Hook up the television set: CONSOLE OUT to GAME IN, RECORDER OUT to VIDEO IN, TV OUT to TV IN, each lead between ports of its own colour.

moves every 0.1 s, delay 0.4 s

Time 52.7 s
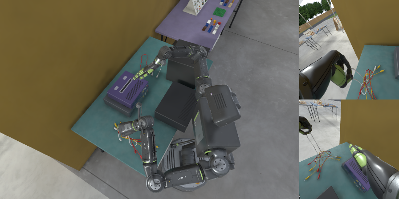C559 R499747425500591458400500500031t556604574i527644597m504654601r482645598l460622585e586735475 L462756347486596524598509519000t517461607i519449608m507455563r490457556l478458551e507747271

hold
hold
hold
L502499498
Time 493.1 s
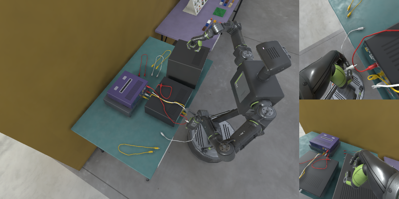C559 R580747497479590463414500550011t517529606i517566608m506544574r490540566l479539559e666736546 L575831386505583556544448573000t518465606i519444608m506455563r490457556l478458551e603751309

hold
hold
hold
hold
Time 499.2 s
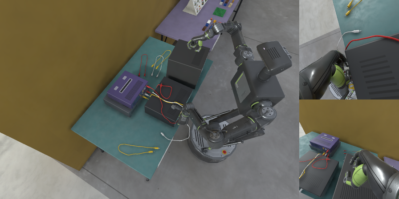C559 R581747497478590463414500550011t517529606i517566608m506544574r490540566l479539559e666737546 L559834396504585552522449583000t512464605i518443609m506455563r490457556l478458551e593755327

Lt504508501i499491499l501502507
Lt503508501i499492500m500500502r500500502
L502495496t501504500i499494500m500500502r500500502e500493497
L502490492m500500504r500500502l500500501
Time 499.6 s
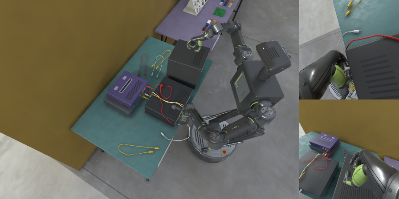C559 R580748497479590463414500550011t517529606i517566608m506544574r490540566l479539559e666737546 L559834396503585552523448583002t515466606i519441607m506456569r490459561l478460555e593755326

L503485489t500499500r500500502
L504481485r500500502
L507481478498503502500i500502500
L511485472495506504500i500503500
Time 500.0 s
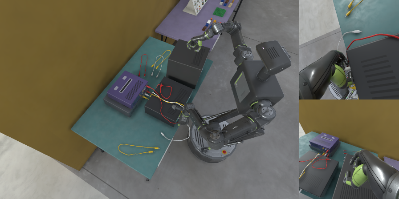C559 R580747497479590463414500550011t517529606i517566608m506544574r490540566l479539559e666737546 L559833395503585552523449583013t518473606i517433607m506457571r490459563l479461559e593754326

L509495471492509505500
L504504472490511507500
L496506473490512508500e505494492
L489504473490512509500
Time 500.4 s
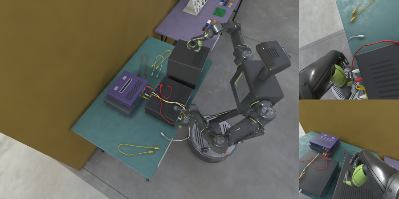C559 R580747497479590463414500550011t517529606i517566608m506544574r490540566l479539559e666737546 L562825385502587549528452583012t518472606i517433607m506457574r490460565l479461560e597748316

L483502474491512509500
L480501476492512510500
L475502478493512511500
L471506483493512510500e500501500
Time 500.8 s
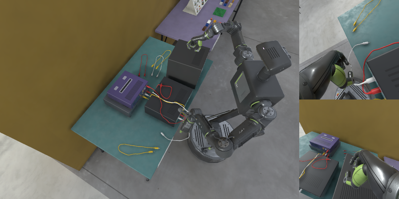C559 R580747497478590463414500550011t517529606i517566608m506544574r490540566l479539559e666736546 L561827374500593537545467583011t518472606i517434607m506457574r490460565l479461560e600746312

L465511491494511510500e494503508
L460516500495510509500
L464523505497507507500
L470527507498505506500
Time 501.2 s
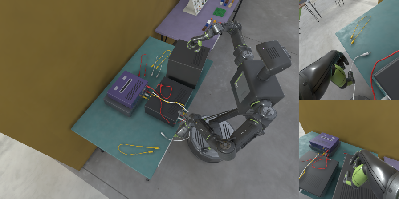C559 R580747497478590463414500550011t517529606i517566608m506544574r490540566l479539559e666737546 L548829363491596525565486574011t518472606i517434607m506457574r490460565l479461560e602745309

L482526505499504504500
L492523502499502503500e496515513
L499514501
hold
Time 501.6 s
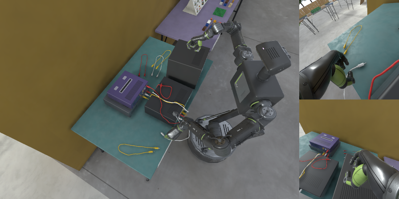C559 R580748497479590463414500550011t517529606i517566608m506544574r490540566l479539559e666737546 L532839365484596521575498566011t518472606i517434607m506457574r490460565l479461560e597752317

hold
L501499499
hold
hold
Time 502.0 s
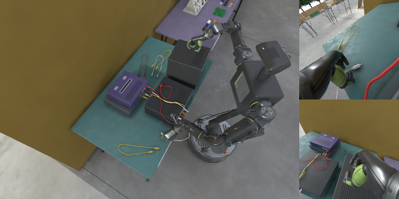C559 R580747497478590463414500550011t517529606i517566608m506544574r490540566l479539559e666737546 L530845365482596521576501565011t518472606i517434607m506457574r490460565l479461560e596756321

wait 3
L494503503
L487506507501500500500
L488509507
L493511504
L498511501500500500500
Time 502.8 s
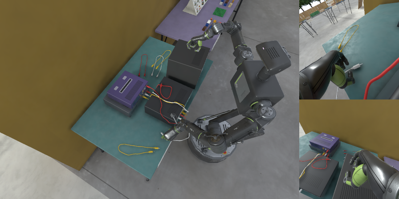C559 R580747497479590463414500550011t517529606i517566608m506544574r490540566l479539559e666737546 L529846366482596521576501565011t518472606i517434607m506457574r490460565l479461560e596756322

L500509499
L500506499
L501505500
hold
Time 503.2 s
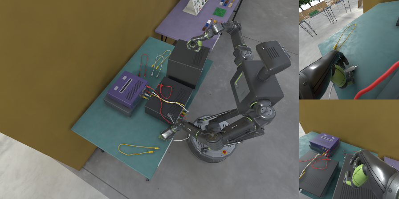C559 R580748497479590463414500550011t517529606i517566608m506544574r490540566l479539559e666737546 L525851368482596521576500565011t518472606i517434607m506457574r490460565l479461560e595761327

L501500499
Li500502500
Lt500497499i501504499m500500498r500500498l500500498
Lt500498499i501503499m500500497r500500497l501500497
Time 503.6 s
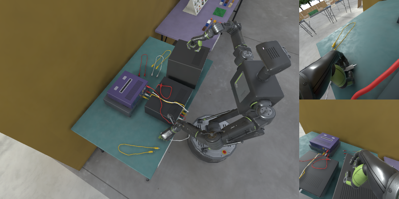C559 R580747497479590463414500550011t517529606i517566608m506544574r490540566l479539559e666737546 L525853368482596521576500565011t518471606i517434607m506457574r490460565l479461560e595762328

Lm500500497
L501498499t500497501i500504501m500500502r500500502l500500502
hold
Lt500497501i500504501
Lt500497500i501505500
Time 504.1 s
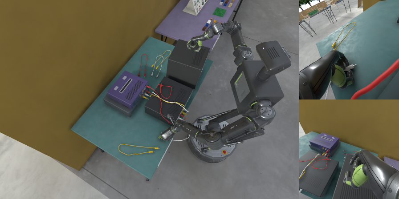C559 R580747497479590463414500550011t517529606i517566608m506544574r490540566l479539559e666737546 L525853368482596521576500565007t518469605i518437607m506456571r490460563l479461557e595762328

Lt500498500i500501500
Lt500495497i501506497m500500499r500500499l500500499
Lt501489493i502512492m500500497r500500497l501500497
Lt502484490i503516489
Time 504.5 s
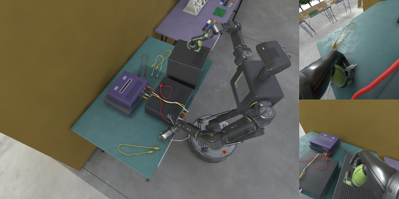C559 R580747497479590463414500550011t517529606i517566608m506544574r490540566l479539559e666737546 L525853368482596521576500565003t518467607i518441608m506457574r490460566l479461560e595762327

Lm500500497r500500497l501499497
Lt502484491i503516490m500500497r500500497l501500497
Lm500500497l500500498
L501500499m500500497r499500497l500500498
